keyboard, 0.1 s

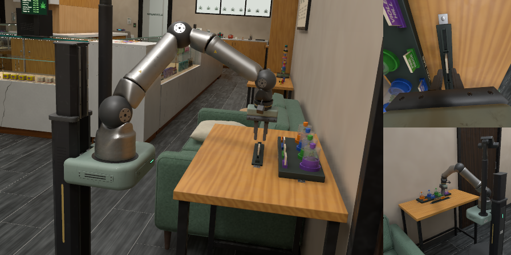R 284 405 1501, 4 98 17, -98 1 18, 22. Base. Camera 488, 1 25 97, 100 -6 0

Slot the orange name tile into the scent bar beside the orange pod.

> f1
